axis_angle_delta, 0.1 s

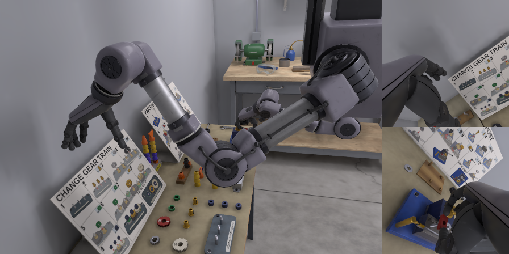R 325 -332 93, -1 -29 -96, 98 -18 5, 12, tips 15 27 108, 22 63 109, 5 45 65, -12 42 57, -28 39 52. L 593 425 437, 0 0 -100, -100 0 0, 96, tips 15 12 123, 26 -105 124, 5 -106 125, -16 -106 122, -40 -102 103. Base. Camera 193 927 759, 28 -85 -45, -96 -28 -8

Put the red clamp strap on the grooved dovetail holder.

right position: 0.0 0.0 0.0; rotation: 0.27 0.96 0.00 0.5; gripper: 0.0; thumb: 0.0 0.3 -0.2; index: 0.0 -0.5 -0.2; middle: 0.0 0.0 0.0; ring: 0.0 -0.1 0.1; little: 0.0 -0.1 0.1
left position: 0.0 0.0 0.0
base: 0.0 0.0 0.0
